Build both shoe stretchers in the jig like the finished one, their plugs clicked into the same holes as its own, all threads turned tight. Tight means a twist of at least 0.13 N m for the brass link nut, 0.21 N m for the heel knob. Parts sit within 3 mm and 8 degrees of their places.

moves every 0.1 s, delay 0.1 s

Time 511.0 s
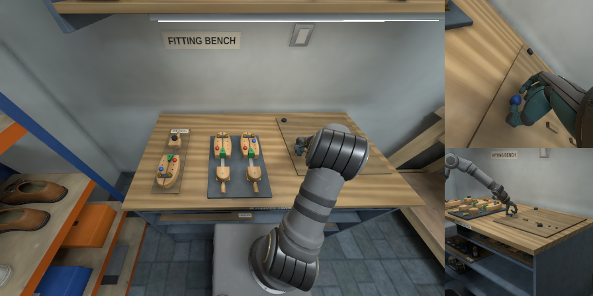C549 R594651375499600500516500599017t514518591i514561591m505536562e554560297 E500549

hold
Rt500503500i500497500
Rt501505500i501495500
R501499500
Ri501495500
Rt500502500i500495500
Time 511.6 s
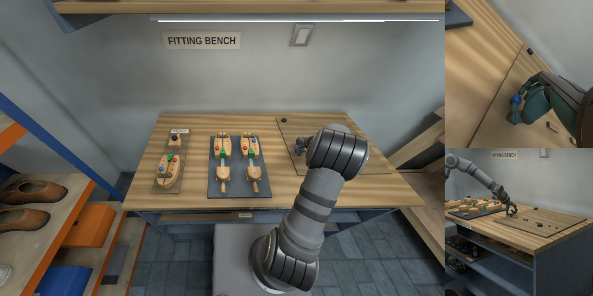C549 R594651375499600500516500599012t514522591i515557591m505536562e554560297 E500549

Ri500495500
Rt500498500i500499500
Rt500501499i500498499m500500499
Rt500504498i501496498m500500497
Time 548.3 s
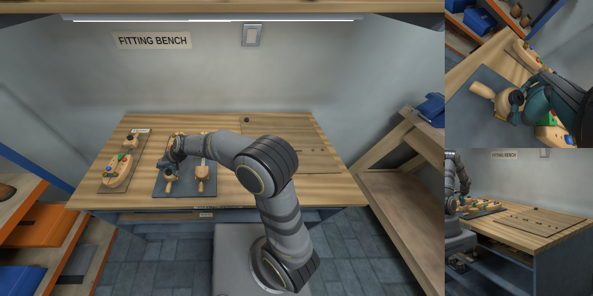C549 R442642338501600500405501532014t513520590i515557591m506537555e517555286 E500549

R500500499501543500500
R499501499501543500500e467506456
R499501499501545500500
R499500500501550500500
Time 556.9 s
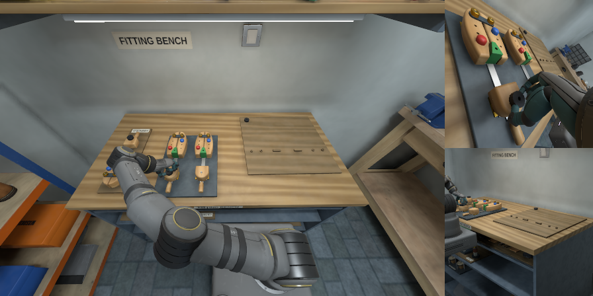C549 R443643337500600500587500550014t512520591i514556592m506538553e478587268 E500549

hold
R501500501500500500500
hold
Rt504508497
hold
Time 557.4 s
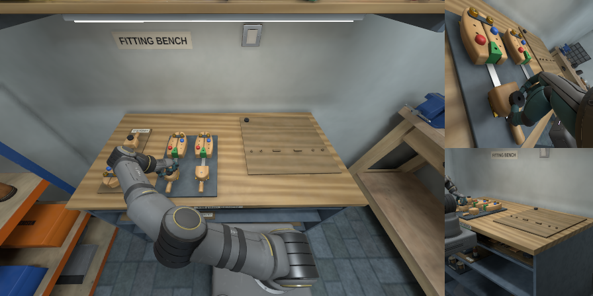C549 R443643337500600500587500549014t512520591i514556592m506538553e478587268 E500549

Rt502505498i501494498
R500500502500498499500t500501500i500499500
Rt499499500i500501500
R500501501499496499500t499498500i500502500
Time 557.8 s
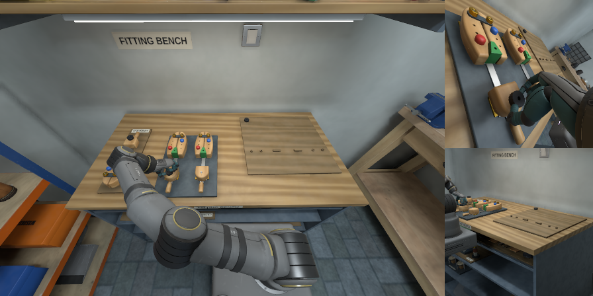C549 R443642337500600500587500550014t513520591i514556592m506538553e478587268 E500549

R500501501499489499500t500497500i500502500
R500500501499470500500t500497500i500503500
R501499501500453500500t500495499i499506499m500499503
R501499500500443500500t501497499i499505499m500500505
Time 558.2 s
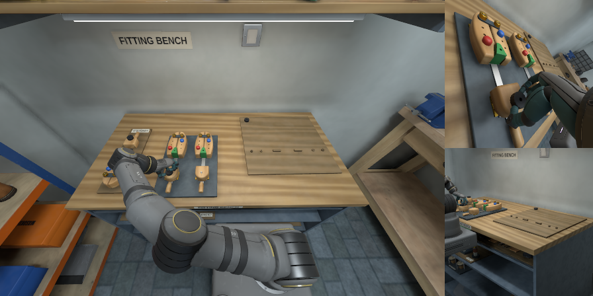C549 R443643337500600500578500562018t512517591i514559592m506538553e479585264 E500549

R501499500500441500500t501499499m500500505
R500499500500441500500t501501500m500500505
R500500501500441500500t501501500m500499504
R500501501500441500500m500499504
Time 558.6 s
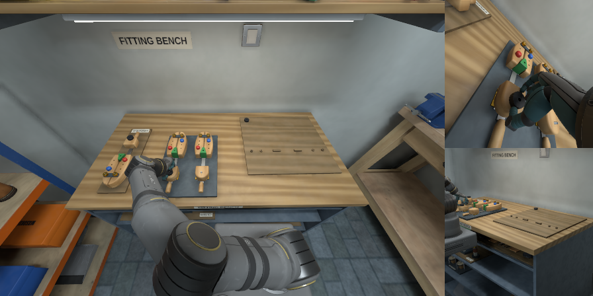C549 R443643338500600499517501599023t513515590i513564592m506537559e489569256 E500549

R500501501500443501500
R500499501500448501500i500499500
R499498501500453501500e538484545
R499498501500456501500
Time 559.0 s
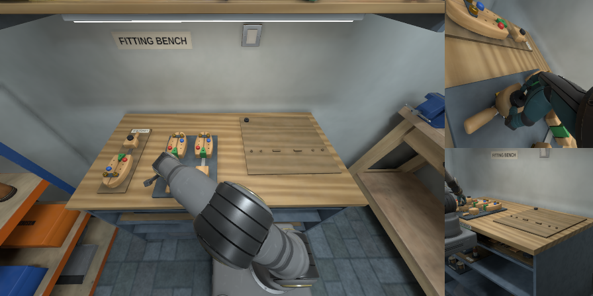C549 R442643338501600499448501585022t513515590i514563591m506536562e504556268 E500549

R500498501500456501500e528499542
R500498501499455501500
R499498501499451501500
R499498500499446501500
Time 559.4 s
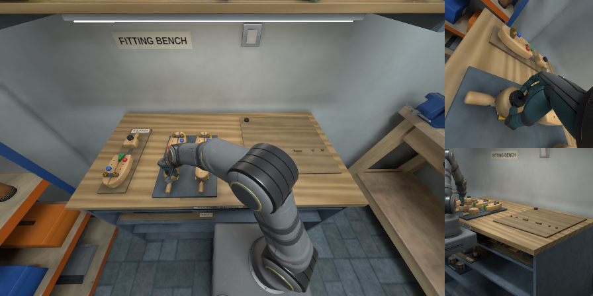C549 R442643338502600501411501545022t513515590i514563591m506536562e515555283 E500549

R499499500498442501500
R499500500498441501500
R500500500498441500500
R501500499499441500500
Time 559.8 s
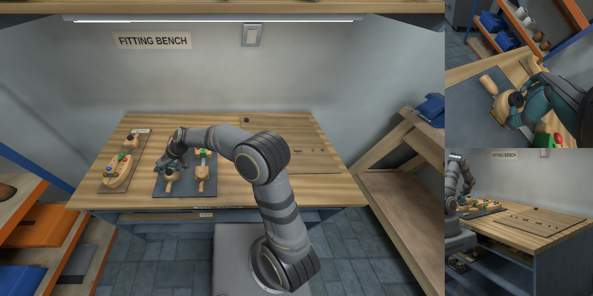C549 R441642337501600501403501477022t513515590i514563591m506536562e517562298 E500549

R501500499499441500500
R502501499499443500500
R502500500499460500500
hold
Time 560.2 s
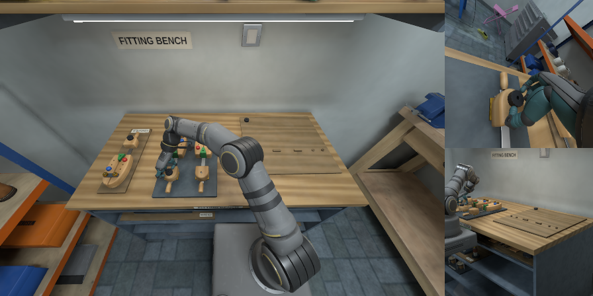C549 R441643337500600500445500417022t513515590i514563591m506536562e509578309 E500549

R502498500500495500500
R501499499
hold
hold
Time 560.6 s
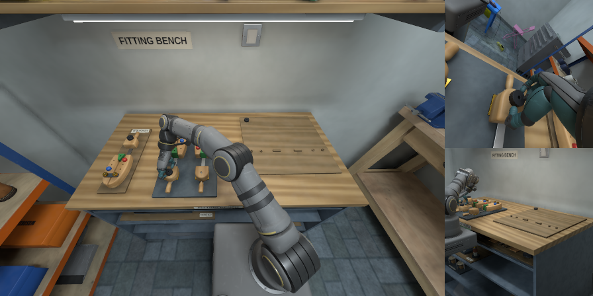C549 R442643337500600500460500408022t513515590i514563591m506536562e506584310 E500549

hold
R501499500500501500500t501504500i501495500
hold
R501499500500501500500t501505500i501495500
R501499500500502500500i500495500
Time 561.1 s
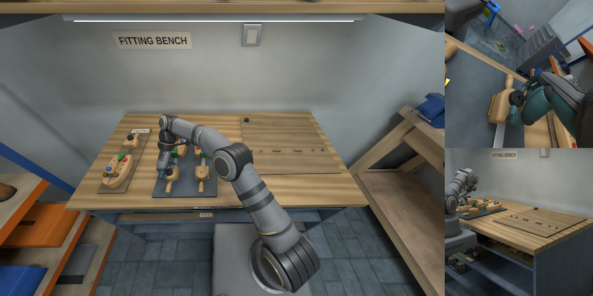C549 R442643337500600500459500409017t514518590i514559591m506536562e506583310 E500549

R501499500500503500500t500501500i499500500
R501500500500508500500i500498499m500500499
R501500501500524500500t500504498i501494497m500500498
R501500501500542500500t500507498i501492497m500500497e524460485
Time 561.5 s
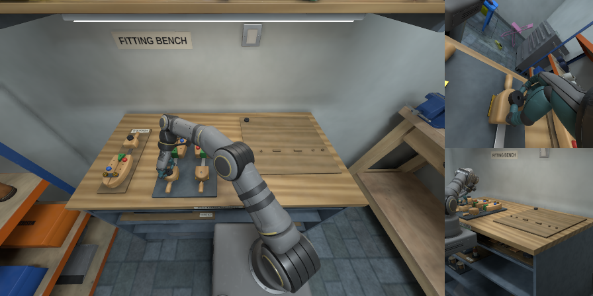C549 R442643337501600500455500411015t514519591i514558592m506536562e507582310 E500549

R501499501500554500500m500500497
R501499501500558500500t501508497i502491497m500500497
R501499501501559500500m500500497
R502499501501559500500
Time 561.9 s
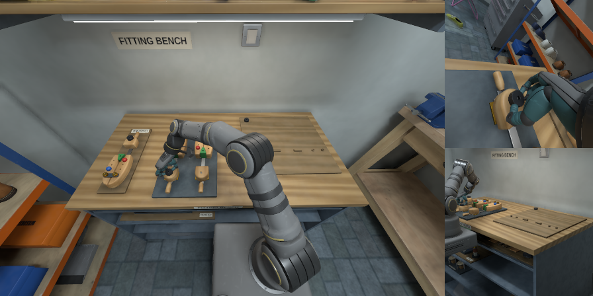C549 R441643337501600500413500451014t514520591i514556591m506536559e515568303 E500549

R502500500501558500500i501491497m500500497
R502500500500557500500
R501500500500552500500
R501500499500547500500m500501498
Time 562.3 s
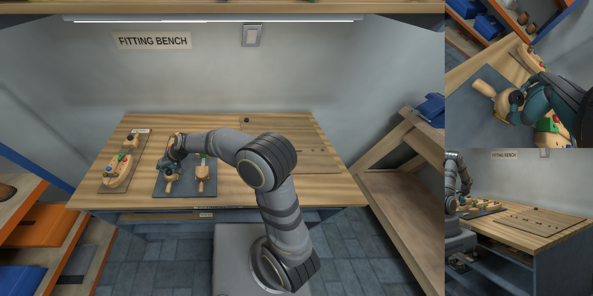C549 R442643338501600500403501523014t514520591i515557591m506536555e518557289 E500549

R500500499501543500500
R500501499501543500500
R500501500501543500500e464510455
R500501500500546499500
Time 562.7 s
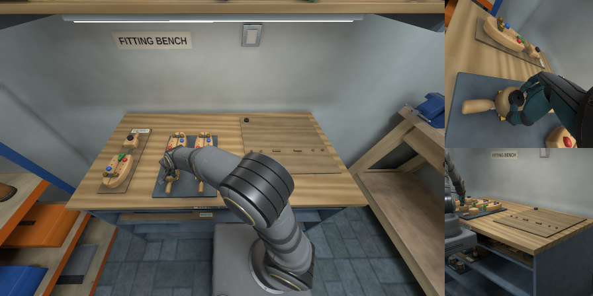C549 R442643338500600499431501573014t514520591i514557591m506537553e510554274 E500549

R500500500501551499500
R499499500501556498500
R499499501502558498500
R499499501502559499500
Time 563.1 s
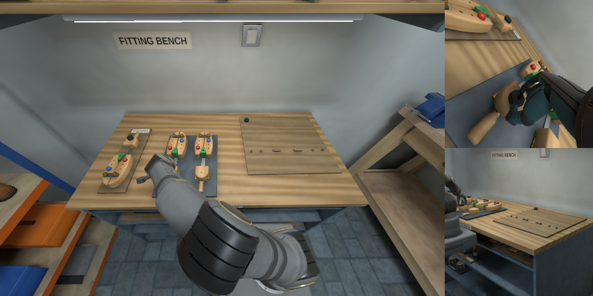C549 R443643338500600498487502599014t515520591i514557591m506537553e496562259 E500549

R499499501502559499500
R499500501501559499500
R499500501500559499500
R499500501500547499500
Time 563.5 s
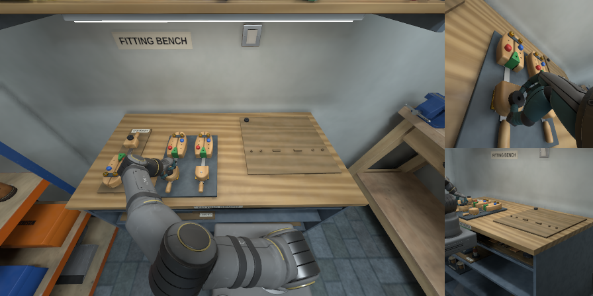C549 R443643338499600500558500582014t513520591i514556592m506537553e482578258 E500549

R500500501500527499500
R500500501499510499500
R500500501499502499500
hold
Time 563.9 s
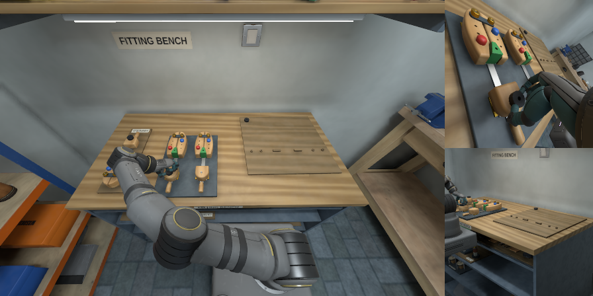C549 R443643337499600500586500550014t512520591i514557592m506537553e478587268 E500549

hold
R501500501500500500500
hold
hold
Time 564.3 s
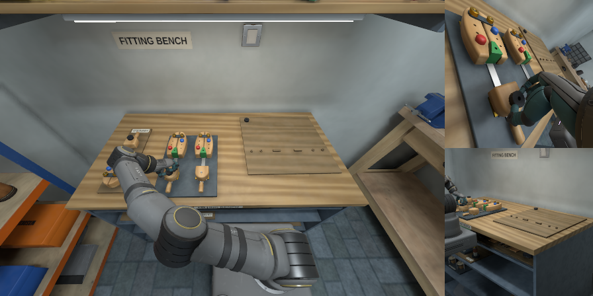C549 R443643337499600500587501550014t513520591i514557592m506537553e478587268 E500549

hold
R500500501500499499500t502505498i501494498
R500501502500498499500t500501500i500499500
R500501502499497499500t500499500i500501500
R500501501499493499500t500498500i500502500
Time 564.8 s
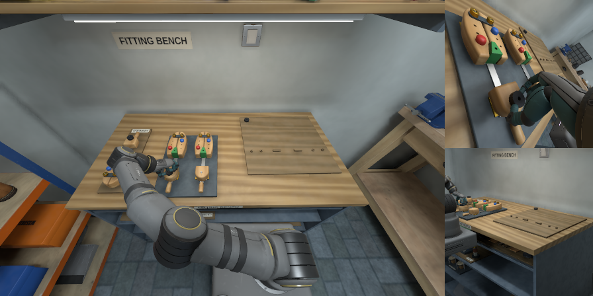C549 R443643337499600501586500550015t513520591i514557592m506537553e478587268 E500549

R500500501499476499500t500497500i500502500
R500500501500457499500t500497500i500503500
R501499501500445499500t500495500i499505500m500499503
R501499500500441500500t500497499i499504499m500500505
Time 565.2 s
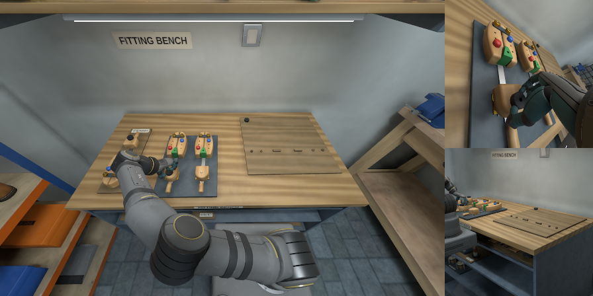C549 R443643338500600500564500577019t512516591i514560592m506537553e480582262 E500549

R501499500500441500500t501500499m500499506
R501500501500441500500m500500505
R500501501500441500500t501501500m500500504
R500501501500442501500
